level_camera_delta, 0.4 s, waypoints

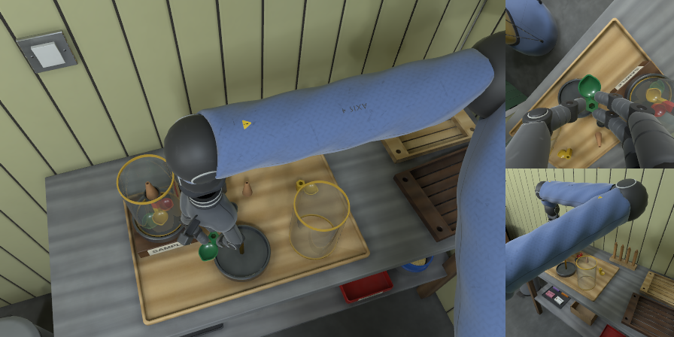R -88 821 349, 0 100 0, -85 0 53, 11, tips 0 -17 176, 15 17 178, -15 15 178. Base. Camera 982, -1 85 53, 100 1 0

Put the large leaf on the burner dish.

R545493515500534500489t500505498i500494498m500497499 B500500500
